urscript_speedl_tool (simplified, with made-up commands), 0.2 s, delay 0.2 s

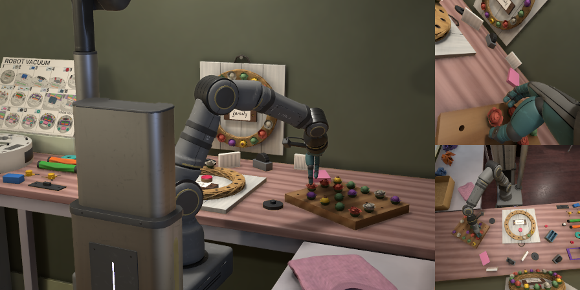R 275 536 1698, 0 100 0, 27 0 96, 49, tips 13 8 105, 20 70 105, 5 70 105. Base. Camera 1381, 0 25 97, 100 0 0

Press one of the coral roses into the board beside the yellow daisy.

speedl(in_tool([0.007, 0.002, 0.001, 0.00, 0.00, 0.00]), a=5)
rq_move(100)
set_thumb([0.000, 0.000, 0.000])
set_index([0.000, 0.000, 0.000])
set_middle([0.000, 0.000, 0.000])
set_base([0.000, 0.000, 0.00])
